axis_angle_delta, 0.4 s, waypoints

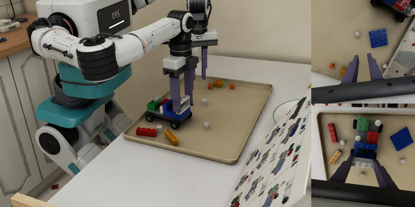R 414 -99 828, 0 0 -100, 19 98 0, 63. L 399 111 836, 0 0 -100, -90 -44 0, 26. Base. Camera 744 -976 1310, -39 80 -45, 91 40 -7

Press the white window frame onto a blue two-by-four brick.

right position: -0.1 0.0 0.0; rotation: 0.10 0.98 0.18 0.2; gripper: 7.8
left position: 0.1 0.1 0.0; rotation: 0.03 1.00 -0.07 0.1
base: 0.0 0.0 0.0
